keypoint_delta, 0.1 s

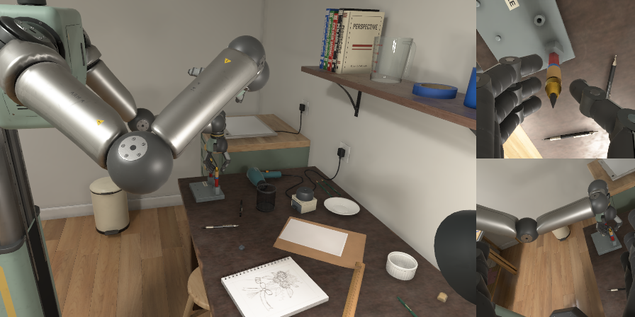R -50 166 944, -35 25 90, 89 38 24, 126, tips 0 -75 145, 23 74 147, 0 74 147, -23 74 147. L -74 617 1372, 1 100 0, 99 -1 -14, 26, tips 0 23 145, 23 -21 147, 0 -21 147, -23 -21 146. Base. Camera 1520, 1 38 92, 100 -3 0

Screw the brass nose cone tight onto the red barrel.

R500500500 L500500501497500522502500478t500500500i500500500m500499500r500500500 B500500500
